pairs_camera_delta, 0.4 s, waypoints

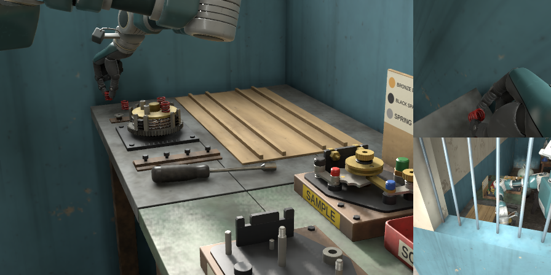R -249 -116 1473, -1 93 38, -74 -26 62, 5, tips 15 33 124, 15 62 125, 7 44 64, -10 41 57, -22 41 51. Base. Camera 411, -3 -94 -33

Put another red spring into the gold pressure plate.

position x=+40 y=-3 z=-84 rotation rx=-0.1 ry=-0.1 rz=+0.1 grip=-5 thumb thumb_x=+1 thumb_y=+8 thumb_z=-2 index index_x=+2 index_y=-8 index_z=-3 middle middle_x=+0 middle_y=+1 middle_z=-2 ring ring_x=-1 ring_y=+1 ring_z=-1 little little_x=+0 little_y=+0 little_z=+0 | base forward=+0 left=+0 turn_left=+0.0
